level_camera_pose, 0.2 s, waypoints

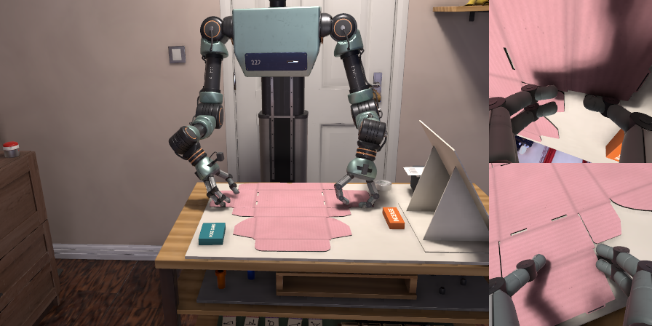R -64 560 1349, 62 75 -24, -39 3 -92, 66, tips 0 -42 142, 12 41 142, -12 42 143. L 311 574 1274, -27 92 -29, 96 25 -10, 30, tips 0 24 130, 12 -23 131, -12 -23 131. Base. Camera 592, -1 32 95, 100 3 0
R484640587562575476461503408066t500500500i500500500m500500500 L578644569473592471596525490030t500500500i500500500m500500500 B500500500

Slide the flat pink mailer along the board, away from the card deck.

R485640592562575477461503408065t500501499m500496499 L578644574473592472596526491030t500501500
